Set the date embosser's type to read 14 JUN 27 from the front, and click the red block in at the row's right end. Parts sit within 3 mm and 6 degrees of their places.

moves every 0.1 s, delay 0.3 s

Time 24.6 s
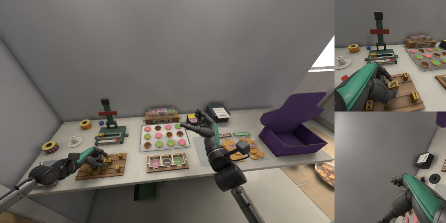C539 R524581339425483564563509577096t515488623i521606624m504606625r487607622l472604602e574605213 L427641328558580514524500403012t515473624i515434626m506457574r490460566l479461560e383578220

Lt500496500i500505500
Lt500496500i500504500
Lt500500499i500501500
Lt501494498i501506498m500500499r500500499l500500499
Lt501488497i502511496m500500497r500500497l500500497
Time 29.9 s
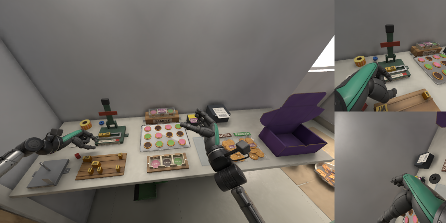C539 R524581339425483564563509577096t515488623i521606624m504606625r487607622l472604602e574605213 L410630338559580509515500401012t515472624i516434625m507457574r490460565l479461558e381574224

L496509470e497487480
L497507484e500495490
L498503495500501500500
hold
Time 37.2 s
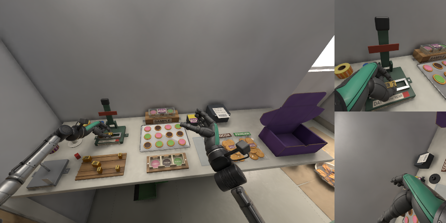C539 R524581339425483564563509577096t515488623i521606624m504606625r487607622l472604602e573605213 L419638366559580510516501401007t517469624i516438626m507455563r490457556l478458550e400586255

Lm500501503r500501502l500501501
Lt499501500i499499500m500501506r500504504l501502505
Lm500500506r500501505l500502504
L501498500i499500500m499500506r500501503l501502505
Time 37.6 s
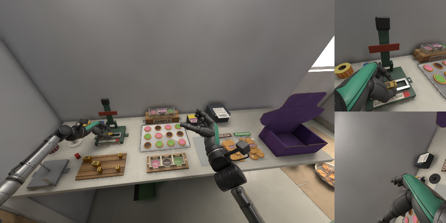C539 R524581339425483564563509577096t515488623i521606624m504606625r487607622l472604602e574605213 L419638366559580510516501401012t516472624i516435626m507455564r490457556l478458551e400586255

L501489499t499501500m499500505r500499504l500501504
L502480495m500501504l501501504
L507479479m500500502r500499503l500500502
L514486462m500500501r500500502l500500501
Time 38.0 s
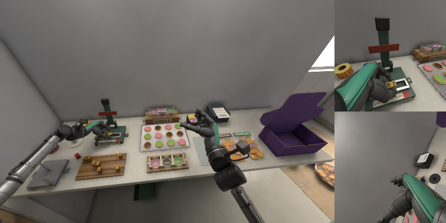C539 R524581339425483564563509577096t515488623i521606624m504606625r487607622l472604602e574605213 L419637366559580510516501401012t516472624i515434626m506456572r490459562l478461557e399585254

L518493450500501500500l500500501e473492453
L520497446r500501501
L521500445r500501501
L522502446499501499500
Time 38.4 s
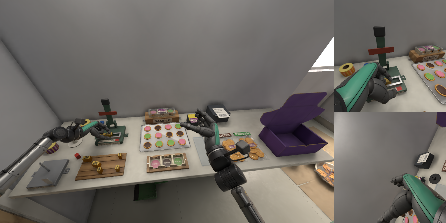C539 R524581339425483564563509577096t515488623i521606624m504606625r487607622l472604602e574605213 L424631353558580510516501401012t515473624i515434626m506457574r490459565l478461559e390583241

L521504447
L520507450
L516510460
L512510471
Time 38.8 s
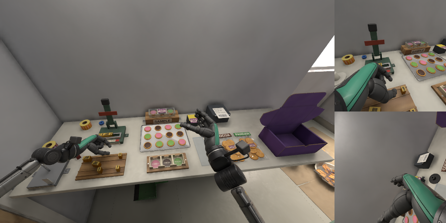C539 R524581339425483564563509577096t515488623i521606624m504606625r487607622l472604602e574605213 L432631331559580510516500401012t515473624i515434626m506457574r490460566l478461560e382576223

L506507485
hold
L500500500500501500500
hold
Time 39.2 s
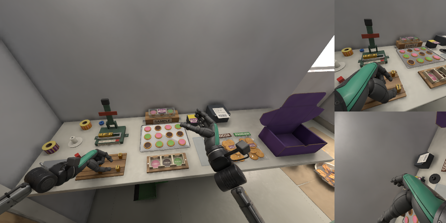C539 R524581339425483564563509577096t515488623i521606624m504606625r487607622l472604602e573605213 L437635318559580509515500401012t515473624i515434626m506457574r490460566l478461560e380573215

hold
L507504503
L514508506499501500500
L514514506
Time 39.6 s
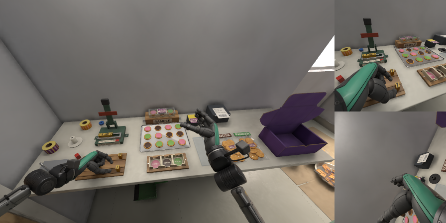C539 R524581339425483564563509577096t515488623i521606624m504606625r487607622l472604602e573605213 L437635318559580509515500401012t515473624i515434626m506457574r490460566l478461560e380572215

L507517504
L502513501
L500505500501500500500
hold
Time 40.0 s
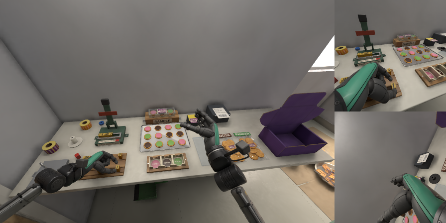C539 R524581339425483564563509577096t515488623i521606624m504606625r487607622l472604602e573605213 L441640320559580508514499401012t515473624i515434626m506457574r490460566l478461560e384579217

hold
Lt500497500i500504500
Lt500495500i500506500
Li500507500
Lt500496500
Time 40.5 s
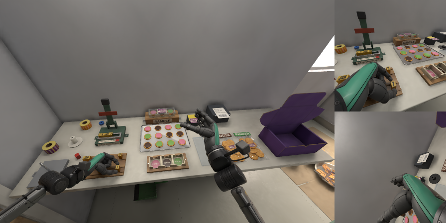C539 R524581339425483564563509577096t515488623i521606624m504606625r487607622l472604602e573605213 L441642320559580508514500401012t515473624i515434626m506457574r490460566l478461560e385580217

Lt500497499i501505498
Lt501491497i502510496m500500498r500500498l501499498
Lt501485495i502515494m500500497r500500497
Lt501484495i502515495m500500497r500500497l501500497
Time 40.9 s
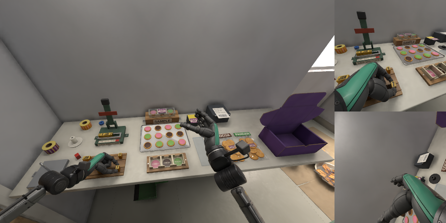C539 R524581339425483564563509577096t515488623i521606624m504606625r487607622l472604602e574605213 L441641320559580508514500401007t515470625i515439626m506457574r490460566l478461560e385580217

L500498500m500500497r500500497l501500497
L501490500t502484495m500500497r500500497
L500481501m500500497r500500497l500500498
L498472507m500500497r500500497l500500498
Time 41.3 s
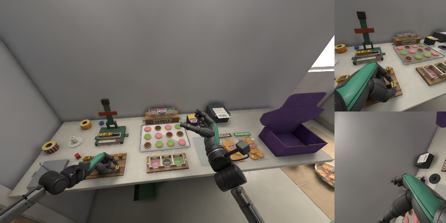C539 R524581339425483564563509577096t515488623i521606624m504606625r487607622l472604602e574605213 L441642320559580508514500401005t515469624i516441625m506456571r490460563l479461557e385580217

L494468515
L489476529m500500497r500499497l500499498
L484489541
L481498548m500500497l500499498
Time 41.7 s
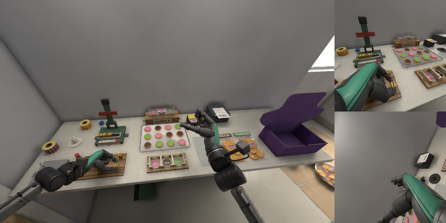C539 R524581339425483564563509577096t515488623i521606624m504606625r487607622l472604602e573605213 L441633322559580508514500401005t515469624i516441625m506456567r490460559l479460554e382577219

L481500548
L481501548m500499498r499499499l500499499
L481500547
L481500546
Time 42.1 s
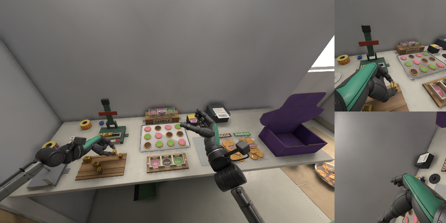C539 R524581339425483564564509577096t515488623i521606624m504606625r487607622l472604602e573605213 L434629339559580508513500401005t515468624i516441625m506456564r490459557l479459552e386581232

L482501543r500498500
L486501535501499500500
L490500526
L494500513
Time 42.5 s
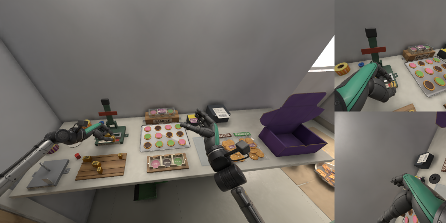C539 R524581339425483564564509577096t515488623i521606624m504606625r487607622l472604602e573605213 L427629358560580508513500401006t515468624i516441625m507455563r490458556l478458551e394584249

hold
hold
hold
L500504501
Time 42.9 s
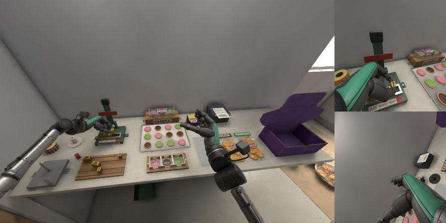C539 R524581339425483564563509577096t515488623i521606624m504606625r487607622l472604602e573605213 L423629367560580508513500401006t515468624i516441626m507455563r490457556l478458551e398584255

L500508501500499501500
L500511500
L500511499
L499511500501499500500
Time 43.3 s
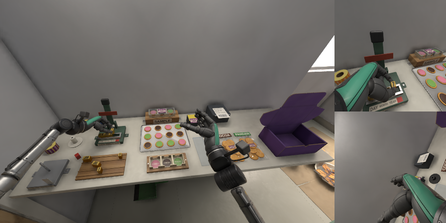C539 R524581339425483564563509577096t515488623i521606624m504606625r487607622l472604602e574605213 L423631367560580509514501401006t515468624i516441625m507455563r490457556l478458551e398584255

L499510500
L498511500500500500500
L499509500
L499506500
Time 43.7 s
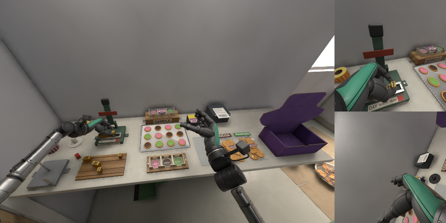C539 R524581339425483564563509577096t515488623i521606624m504606625r487607622l472604602e574605213 L423635367559580510515501401006t515468624i516441626m507455563r490457556l478458551e400585255

hold
hold
Lt502488496i502511496
Lt501496499i501504499
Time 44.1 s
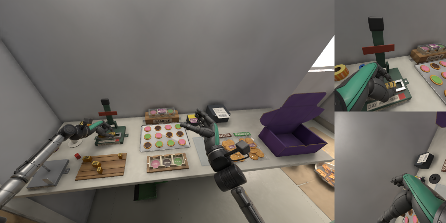C539 R524581339425483564563509577096t515488623i521606624m504606625r487607622l472604602e573605213 L423638367559580510515501401006t516468624i516441625m507455563r490457556l478458551e401586256

Lt500501500i500499500
Lt500501500
Lt499502500i499499500
Lt499502500i499498500
Lt499504500i499497500
Lt500502500i500496500
Lt501500500
Lt501498500
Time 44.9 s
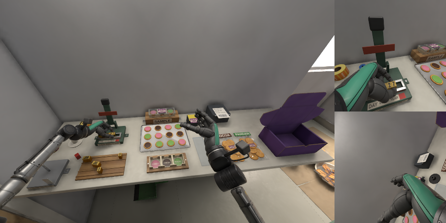C539 R524581339425483564563509577096t515488623i521606624m504606625r487607622l472604602e573605213 L422638367559580510515501401010t515471624i515438626m507455563r490457556l478458551e401586256

L500498500t500499500i500500499
L500489500i500501500
L498480499i500499500m500500502r500501502l500501501
L489479492500504502500m500501505r500502503l500501503
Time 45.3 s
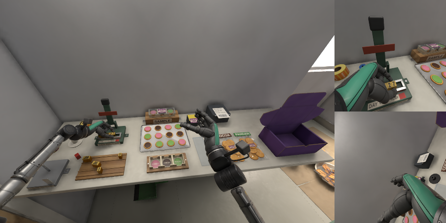C539 R524581339425483564563509577096t515488623i521606624m504606625r487607622l472604602e573605213 L422639367559580510515501401012t516472624i515435626m507455563r490457556l478458551e401586256

L478484485499508504500m500503506r500503504l500501503
L474490482499511505500m500501506r500503504l501501506
L476495484499514506500m500499504r500502504l501501504
L479498486500515507500m500499504r500500502l500500503
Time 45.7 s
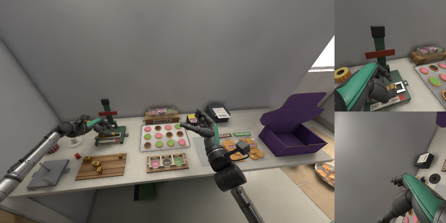C539 R524581339425483564563509577096t515488623i521606624m504606625r487607622l472604602e573605213 L419632365557581508512501401012t516472624i515434626m507456566r490458559l478459553e396583253

L481498487500516508500r500500502l500500502
L482499487500516508500m500500502r500500502
L483499488501516508500m500500502r500500502
L483499488501515508500
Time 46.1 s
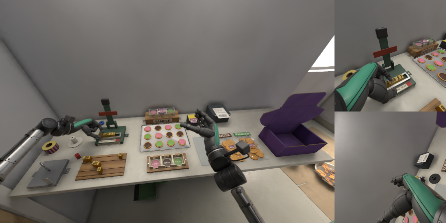C539 R524581339425483564563509577096t515488623i521606624m504606625r487607622l472604602e574605213 L410630358550586497492501400012t516472624i515434626m507456572r490460563l478460558e394580254

L483498489502515508500r500499501
L483499488502516508500r500499501
L483500487502516507500
L482501486503516507500
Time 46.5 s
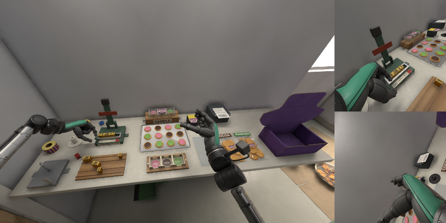C539 R524581339425483564563509577096t515488623i521606624m504606625r487607622l472604602e574605213 L402630353538592488470500404012t516472624i515434626m507457574r490460565l478460559e392577256

L480502485503515507500
L478506484503514506500
L477510483503512505500
L479512484502508504500
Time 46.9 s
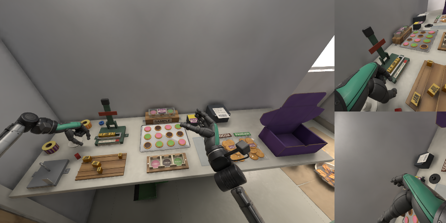C539 R524581339425483564563509577096t515488623i521606624m504606625r487607622l472604602e573605213 L394630347526595485449500414012t516472624i515434626m507457574r490460566l478460559e391574257

L483512487501504502500
L490508493
hold
hold
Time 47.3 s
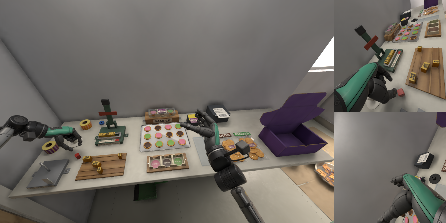C539 R524581339425483564563509577096t515488623i521606624m504606625r487607622l472604602e574605213 L385634341517597485437499422012t516472624i515434626m507457574r490460566l478460559e390574256

hold
hold
hold
L505505496500499500500
L510512493500498501500
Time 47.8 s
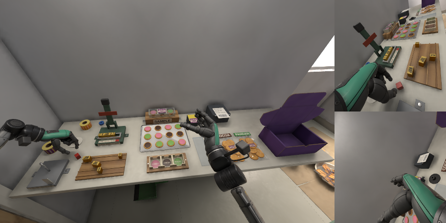C539 R524581339425483564563509577096t515488623i521606624m504606625r487607622l472604602e573605213 L383636340517597485437499422012t516472624i515434626m507457574r490460566l478460559e390574256

L508518494
L504518498
L501512500
hold
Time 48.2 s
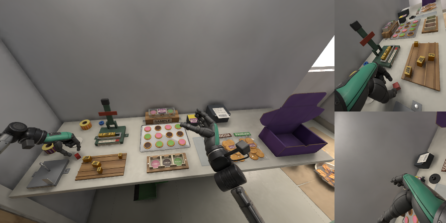C539 R524581339425483564563509577096t515488623i521606624m504606625r487607622l472604602e574605213 L386640338516598485438498421012t516472624i515434626m507457574r490460566l478460559e390576252

L500500500
hold
hold
hold
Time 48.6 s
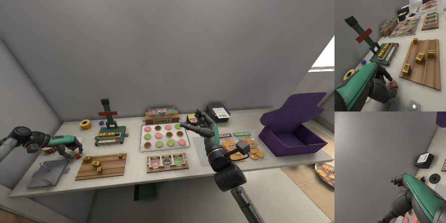C539 R524581339425483564563509577096t515488623i521606624m504606625r487607622l472604602e574605213 L386643338516598485438498421012t516472624i515434626m507457574r490460566l478460559e391577253

Lt499496500i500505500
hold
Lt500496500i500505500
Lt500496500i500504500
Lt501497499i501505498
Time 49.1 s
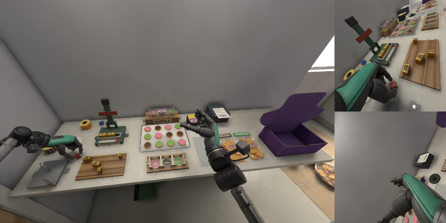C539 R524581339425483564563509577096t515488623i521606624m504606625r487607622l472604602e574605213 L386643338516598485438499421009t515470624i515436626m507457574r490460566l478460559e391577253

Lt501492497i502510496m500500497r500500498l501500498
Lt501486495i502515494r500500497
Lt501485495m500500497r500500497l501500497
L500494500i502513496m500500497r500500497e495496498
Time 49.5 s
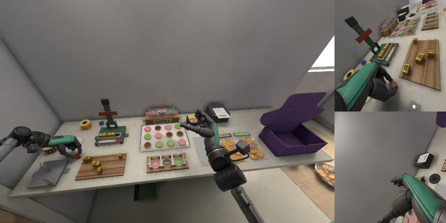C539 R524581339425483564563509577096t515488623i521606624m504606625r487607622l472604602e573605213 L386643338516598485438499421006t515469624i516439625m507456574r490460566l478460559e391577253

L501485500m500500497r500500497l500500498
L502473501500499500500m500500497r500500497l500500498
L507464503500497499500i502514495m500500497r500500497l500500498
L513467508500494499500
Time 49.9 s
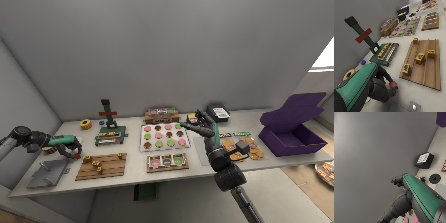C539 R524581339425483564563509577096t515488623i521606624m504606625r487607622l472604602e574605213 L386642338516598485438498421005t515468624i516440625m507456570r490460562l479460556e389576252

L521479514500490500500m500500497r500499497l500499498
L526491518500486500500
L526497518501485500500m500500497l500499498
L524500517501484500500
